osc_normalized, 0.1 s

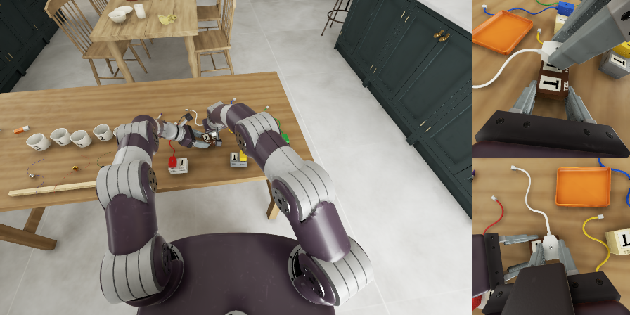R 636 101 77, 44 17 -88, 35 -94 -1, 29. L 619 149 23, 27 -70 -66, -93 -36 0, 54. Camera 15 1 765, 56 0 -83, 0 -100 0

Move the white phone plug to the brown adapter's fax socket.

[0.000, 0.000, -0.015, 0.000, 0.000, 0.000, 0.58, 0.000, 0.000, 0.000, 0.000, 0.000, 0.000, 0.06]
